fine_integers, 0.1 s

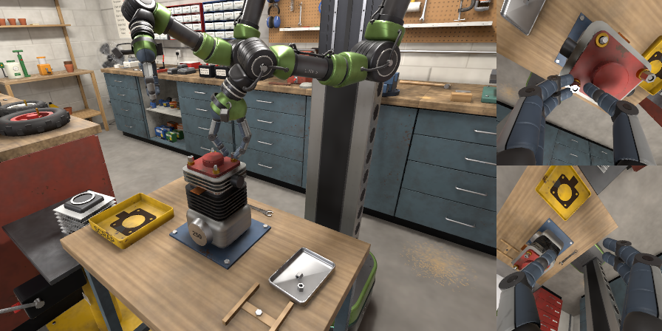R 535 -334 385, 0 0 -100, -59 -81 0, 70, tips 0 -45 145, 12 43 147, -12 43 146. L 517 -65 259, 3 1 -100, 48 -87 1, 14, tips 0 15 145, 12 -17 147, -12 -17 147. Base. Camera 1027 395 549, -71 -56 -44, -61 79 -4
53464,-33440,38477,-29845,9786,-35,7024,0,-4468,14533,1152,4278,14684,-1151,4256,14645,51656,-6465,25890,-30389,-7853,-475,1427,0,1475,14480,1152,-1662,14667,-1151,-1662,14686,0,0,0

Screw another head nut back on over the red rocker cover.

53519,-33461,38442,-29840,9786,-22,7045,0,-4477,14532,1151,4313,14686,-1152,4291,14647,51767,-6358,25625,-28816,-12524,-44,649,0,1175,14580,1152,-1242,14664,-1151,-1062,14686,-13,1,-1
